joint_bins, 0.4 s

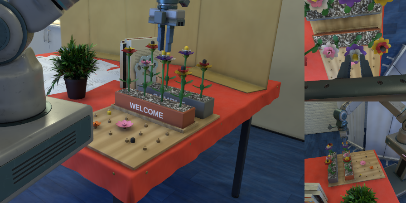R joints -126 -53 -112 92 -51 72 39, 588 -124 263, -3 0 -100, -27 -96 0, 19. Torso joints 563. Base. Camera -351 -485 442, 86 37 -34, 40 -91 4

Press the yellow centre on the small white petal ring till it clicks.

130 130 129 130 127 125 129 45 128 128 128 128
